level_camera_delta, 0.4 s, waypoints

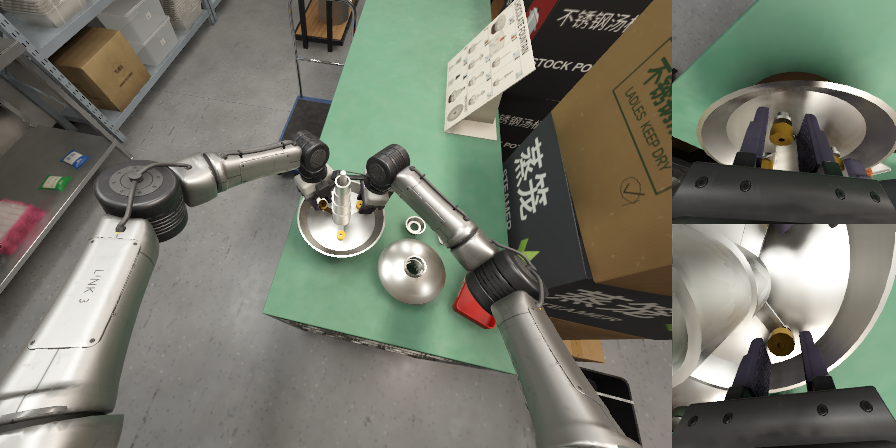R 82 623 361, -19 98 0, -5 -1 100, 33. L -45 623 373, 10 98 -16, 84 0 55, 33. Base. Camera 716, 0 90 43, 100 0 0

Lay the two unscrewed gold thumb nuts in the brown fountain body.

R498500492500574500500 L508500502500574500500 B500500500
